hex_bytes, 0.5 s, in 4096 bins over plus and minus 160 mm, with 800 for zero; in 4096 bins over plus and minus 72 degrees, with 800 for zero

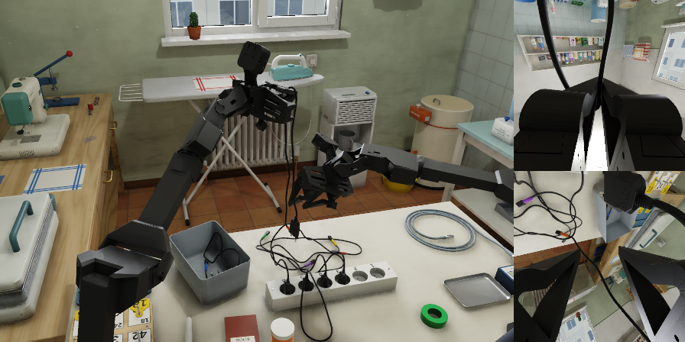R 101 538 822, -61 74 29, -76 -45 -46, 45. L 77 280 839, 73 4 68, -68 -7 73, 0. Camera 789, 0 48 87, 100 -1 0

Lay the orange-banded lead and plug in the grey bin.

9ED5E56F992292182A64E775A2068E7368C9CFCFFF
